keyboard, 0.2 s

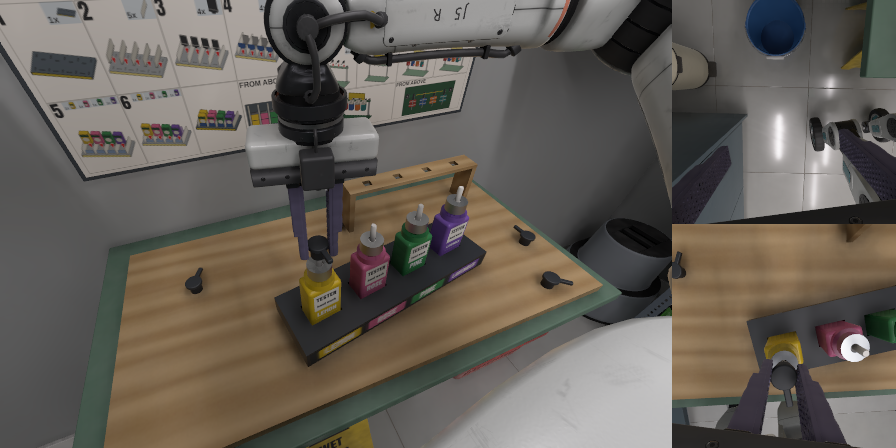R -24 301 292, 0 100 -1, 98 0 17, 27. L -400 408 -122, 0 100 0, 85 0 53, 128. Base. Head -32 42. Camera 506, 0 67 75, 100 0 0

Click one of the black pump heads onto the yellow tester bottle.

R> z25
